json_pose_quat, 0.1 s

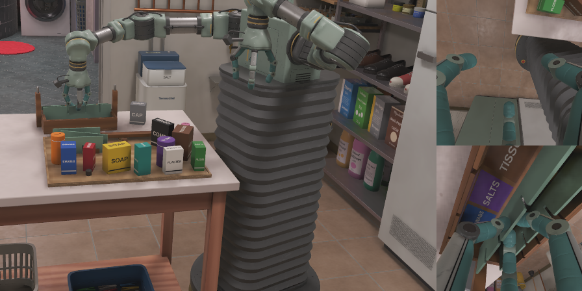R 629 -369 955, -5 -12 -99, -21 -97 13, 10, tips 0 -6 145, 14 9 146, -14 8 147. L 369 287 1214, 0 0 -100, 34 -94 0, 92, tips 0 53 146, 47 -27 147, -46 -27 147. Base. Camera 1405 1550 1648, -55 -75 -37, -82 57 8
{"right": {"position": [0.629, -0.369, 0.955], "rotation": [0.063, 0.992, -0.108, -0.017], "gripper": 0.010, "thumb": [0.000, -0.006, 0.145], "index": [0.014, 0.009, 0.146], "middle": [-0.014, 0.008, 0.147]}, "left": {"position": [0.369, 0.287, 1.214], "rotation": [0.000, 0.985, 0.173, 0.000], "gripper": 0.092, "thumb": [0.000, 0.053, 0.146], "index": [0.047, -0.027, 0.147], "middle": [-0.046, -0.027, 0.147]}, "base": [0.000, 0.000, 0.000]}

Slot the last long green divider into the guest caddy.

{"right": {"position": [0.629, -0.369, 0.943], "rotation": [0.063, 0.992, -0.108, -0.016], "gripper": 0.000, "thumb": [0.000, 0.005, 0.138], "index": [0.014, 0.000, 0.144], "middle": [-0.013, 0.000, 0.144]}, "left": {"position": [0.368, 0.287, 1.214], "middle": [-0.047, -0.027, 0.147]}}
